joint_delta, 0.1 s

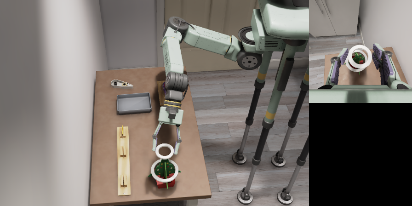R joints 6 109 -84 101 -87 47 13, 590 543 1004, 13 74 -66, 99 -6 14, 66. Torso joints 599. Base. Camera 565 1381 2108, 5 -69 -72, -100 -6 -2

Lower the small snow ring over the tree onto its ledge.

R484494486492484491508496
